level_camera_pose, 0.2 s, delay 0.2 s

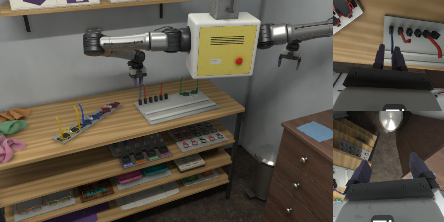R 745 713 1750, 0 100 0, 89 0 -45, 94. L -167 800 1674, -1 100 0, 93 1 36, 21. Base. Camera 959, 0 51 86, 100 0 0
R686678687500600500589500455094 L458700668499600500593501536021 B500500500

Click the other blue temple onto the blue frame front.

L460700670500600500590500543021
